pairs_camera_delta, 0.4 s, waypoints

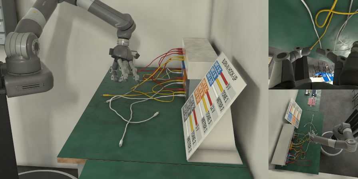R -77 -39 1518, -12 99 2, 52 9 -85, 16, tips 0 -21 158, 30 125 157, 0 18 160, -30 125 157. Base. Camera 560, 0 -94 -35

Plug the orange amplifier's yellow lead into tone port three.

position x=-33 y=+28 z=-15 rotation rx=+3.6 ry=+21.6 rz=+16.1 thumb thumb_x=+0 thumb_y=-1 thumb_z=+0 index index_x=+0 index_y=+0 index_z=+0 middle middle_x=+0 middle_y=+0 middle_z=+0 ring ring_x=+0 ring_y=+1 ring_z=-1 | base forward=+0 left=+0 turn_left=+0.0
